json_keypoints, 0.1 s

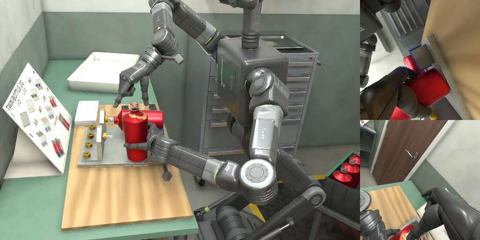R 461 147 271, 18 10 -98, 86 46 21, 72, tips 15 -13 123, 16 105 124, 6 44 74, -10 41 66, -22 39 59. L 444 81 94, 73 -62 -28, 66 75 4, 67, tips 15 -1 124, 20 -83 126, 3 -83 125, -13 -83 121, -28 -87 109. Base. Camera 554 1194 762, -21 -86 -46, -98 21 5
{"right": {"points": [439.7, 134.7, 388.4, 421.6, 125.9, 261.5, 500.8, 168.5, 280.6], "thumb": [15.0, -12.5, 122.6], "index": [15.6, 105.3, 123.8], "middle": [6.3, 43.6, 74.0], "ring": [-9.5, 40.5, 66.1], "little": [-21.5, 38.6, 59.5]}, "left": {"points": [356.6, 155.5, 128.2, 472.9, 113.7, 96.2, 415.5, 48.0, 92.5], "thumb": [14.8, -0.5, 124.0], "index": [19.9, -83.3, 125.6], "middle": [3.3, -82.5, 125.4], "ring": [-13.0, -82.6, 121.4], "little": [-28.1, -87.2, 109.0]}, "base": [0.0, 0.0, 0.000]}

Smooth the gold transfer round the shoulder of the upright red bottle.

{"right": {"points": [441.1, 133.5, 370.4, 422.7, 124.7, 243.5, 502.0, 167.5, 262.5], "thumb": [15.4, -13.1, 122.8], "index": [15.6, 105.4, 123.7], "middle": [6.3, 43.7, 74.1], "ring": [-9.5, 40.6, 66.1], "little": [-21.3, 38.9, 59.0]}, "left": {"points": [356.9, 155.5, 126.7, 468.0, 108.4, 92.6, 420.1, 53.7, 89.9], "thumb": [16.2, -62.7, 108.0], "index": [20.4, -49.4, 117.6], "middle": [4.7, -61.5, 118.8], "ring": [-11.9, -71.9, 119.6], "little": [-27.2, -77.4, 110.9]}}
